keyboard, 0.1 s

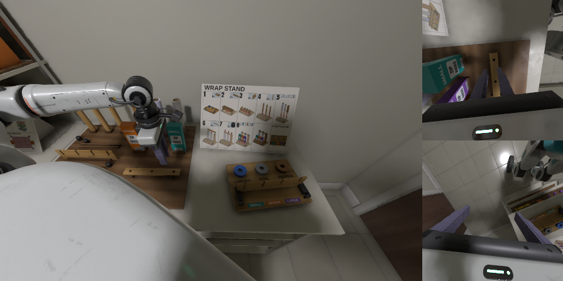R 474 218 -75, 0 100 0, -83 0 56, 128. L -173 417 325, 1 100 0, 4 0 -100, 26. Base. Head 34 45. Camera 529, 0 71 71, 100 0 0

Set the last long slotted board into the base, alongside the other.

L> a23 w5
